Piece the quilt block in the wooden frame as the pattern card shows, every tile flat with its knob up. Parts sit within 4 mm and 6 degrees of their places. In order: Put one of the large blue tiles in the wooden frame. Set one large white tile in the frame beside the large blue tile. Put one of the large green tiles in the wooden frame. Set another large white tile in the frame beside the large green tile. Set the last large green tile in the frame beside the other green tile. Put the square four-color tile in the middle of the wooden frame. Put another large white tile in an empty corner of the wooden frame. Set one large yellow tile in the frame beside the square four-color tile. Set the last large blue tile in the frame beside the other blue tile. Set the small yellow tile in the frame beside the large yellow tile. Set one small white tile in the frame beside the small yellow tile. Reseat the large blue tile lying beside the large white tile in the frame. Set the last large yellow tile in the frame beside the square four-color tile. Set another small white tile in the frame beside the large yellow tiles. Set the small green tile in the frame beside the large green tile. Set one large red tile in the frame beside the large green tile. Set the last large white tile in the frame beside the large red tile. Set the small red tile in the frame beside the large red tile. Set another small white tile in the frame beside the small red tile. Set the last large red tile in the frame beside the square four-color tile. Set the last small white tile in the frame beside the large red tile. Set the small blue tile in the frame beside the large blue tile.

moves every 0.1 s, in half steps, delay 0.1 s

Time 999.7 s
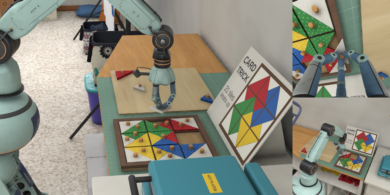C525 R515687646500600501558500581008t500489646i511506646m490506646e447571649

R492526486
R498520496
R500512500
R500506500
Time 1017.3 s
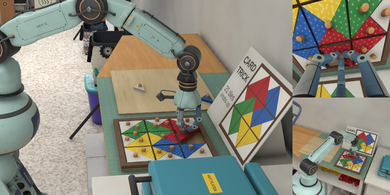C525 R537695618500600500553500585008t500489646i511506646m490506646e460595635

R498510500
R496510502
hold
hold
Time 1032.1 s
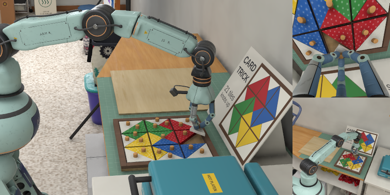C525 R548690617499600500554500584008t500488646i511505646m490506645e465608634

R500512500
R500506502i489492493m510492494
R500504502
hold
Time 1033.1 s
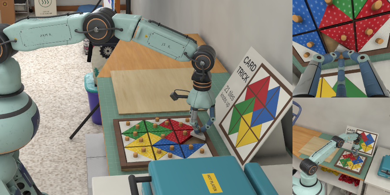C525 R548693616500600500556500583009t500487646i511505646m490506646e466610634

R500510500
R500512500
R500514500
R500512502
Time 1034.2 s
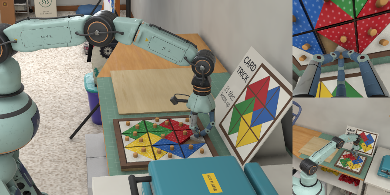C525 R548697616500600500556500583009t500487647i512505646m490505646e466613634

Rt500495500i504502500m496502500
hold
Rt500496500
hold
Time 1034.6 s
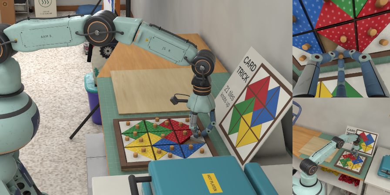C525 R548697616500600500556500583017t500483646i515507646m486508646e466613634

Rt500498500
Ri501501500
R500498500t500501500
R500488500t500501500
R500478502m499501500
R500468504t500499500i501501500m498501500
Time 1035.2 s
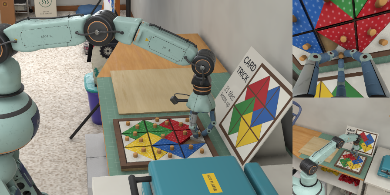C525 R548696616500600500556500583020t500481646i516508646m486508646e466612634

R496462512
R490464534500500498500m498501500
R487472558502500494500i500501500
R485486586502500492500
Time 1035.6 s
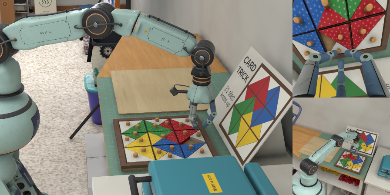C525 R547689620501600500556500583022t500480646i517509646m484509646e464605636

R485494612502500492500
R496498626502500492500
R506500630504500490500
R518502628504500490500
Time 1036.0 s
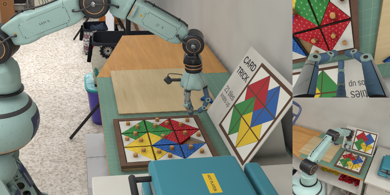C525 R545687643507600501556495583023t500480646i517510646m483509646e460592647

R530500626504500490500
R540500623504500488500
R546500621504500488500
R549500609504500490500
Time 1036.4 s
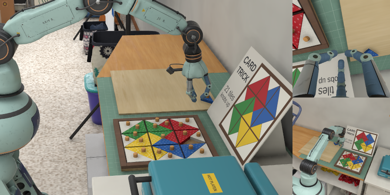C525 R551687671515599503555489583023t500480646i517510646m483509646e461595660

R549504593504500490500
R541506571502500492500
R531506552502500494500
R518508530
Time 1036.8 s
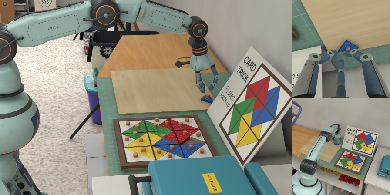C525 R562687691521598505555484582023t500480646i517510646m483509646e465610670

R510508512
R504508504
R500508502
R500506500
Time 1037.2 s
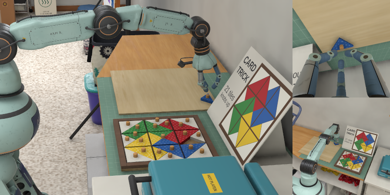C525 R564689695522597505554483582023t500480646i517510646m483509646e466619672

hold
hold
R500500500
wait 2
R500510502
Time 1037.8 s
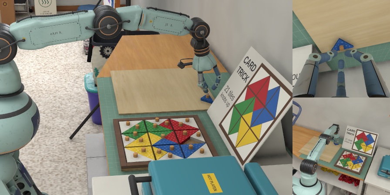C525 R564690695523597506554483582023t500480646i517510646m483509646e466619672

R500518504
R500526502
R500528502
R500526500
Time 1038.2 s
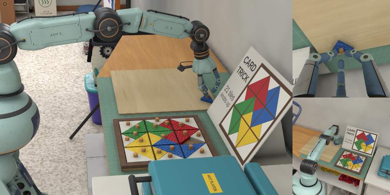C525 R564694696522597505554483582023t500480646i517510646m483509646e466621672

R500518500
R500508500
hold
Rt500504500i496498500m503498500
hold
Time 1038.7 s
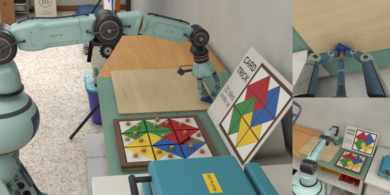C525 R564697696523597505554483582023t500481646i517510646m483509646e467623673

Ri496498500m504498500
Rt500504500i496498500m504498500
Rt500504500i496497500
Ri496497500m504498500
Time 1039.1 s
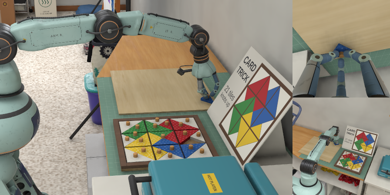C525 R564697696523597505554483582014t500485646i513508647m487507646e467623673

Rt500499500i500499500m504498500
Rt500501499i498498498m501500499
Rt500504498i495497497m503498498
R494502498500500502500t500504499
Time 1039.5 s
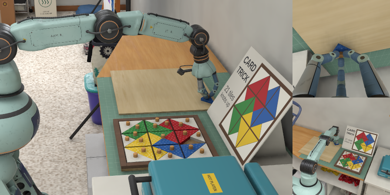C525 R564697696523597506554483582011t500486646i512506647m489506647e467623673

R488500496498500504500m504498498
R480500494496500510500
R470500494496500514500
R466500492496500516500
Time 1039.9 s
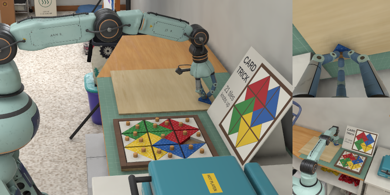C525 R561697695518598504555487582010t500487646i511506647m489506646e466621673

R462500490496500518500
R464502490496500518500
R466500490496500516500
R474502492496500512500m503499499
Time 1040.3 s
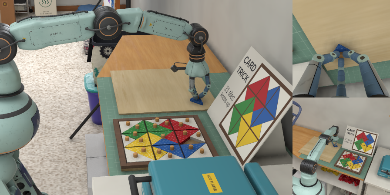C525 R553697693505600501556496583010t500487647i511506647m489506646e466619672

R484500496498500508500t500502499i497498499m502499499
R492502498t500501500i499499500m501500500
Rt500499500i501501500m499500500
R498500500500500502500t500497500i503502500m497502500
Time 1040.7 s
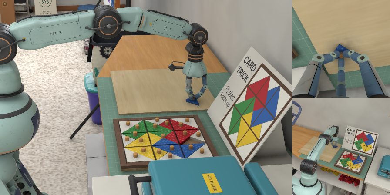C525 R550697692501600500556499583011t500487647i512507647m489507646e466618672

R500502500t500495500i504503500m495503500
Rt500495499i505503499m494503500
R500500500t500496500m496502501
Ri502501500m499501501
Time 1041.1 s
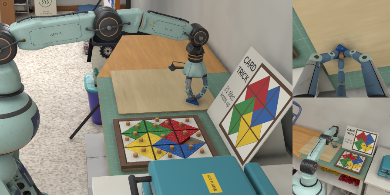C525 R549697692500600500556500583021t500482646i515509646m484509646e466620672

hold
hold
R502502500
R502504498t500505500i495497500m505497500
hold
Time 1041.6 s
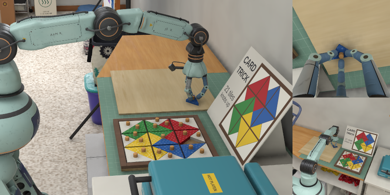C525 R550698692500600500556500583023t500481647i517510647m483510647e466620672

Rt500505500m505497500
Rt500505500i495497500
Rt500505500i499499500m501499499
Rt500502500i498499499m503498499
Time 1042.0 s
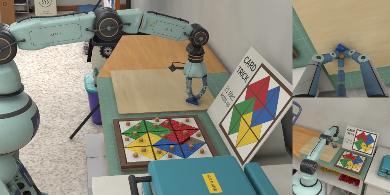C525 R550698692500600500556500583013t500486647i513508648m487508648e466620672

Rt500506497i492495495m510494495
Rt500511493i485490490m516491491
Rt500510494i485491491m513492492
R500488500m512493493
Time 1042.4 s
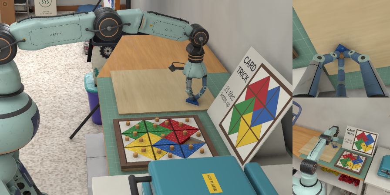C525 R550698692500600500556500583009t500488646i512507646m490505646e466620672

R500472500i486491492
R500458496500502500500t500510495m512494493
R498450488500508500500m513494492
R490454466500518500500t500511494i485490491
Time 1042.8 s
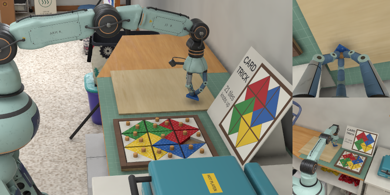C525 R550691691500600500557500582008t500488646i512507646m490505646e466617672

R481466440500532500500
R477482410500548500500t500512494i484489490m514493492
R473492388500560500500t500513493i483489489m515492491
R474498376500566502500i482489489m516492490
